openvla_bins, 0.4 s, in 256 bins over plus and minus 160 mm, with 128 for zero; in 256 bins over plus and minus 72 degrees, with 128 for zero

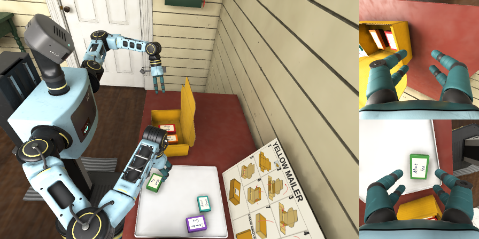R -98 216 816, -8 71 70, -96 -25 15, 61, tips 18 -39 131, 19 38 131, -19 39 131, -19 -39 131. L -110 -167 1128, 12 92 37, -11 -36 93, 46, tips 18 31 131, 19 -31 131, -19 -31 131, -19 31 131. Base. Camera 1594, 8 -72 -69

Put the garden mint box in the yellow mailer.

124 164 161 128 131 131 117 128 132 128 128 125 128 128 125 128 128 132 128 128 128 128 128 128 128 105 128 128 128 128 128 128 128 128 128 128 128 128 128 128 128
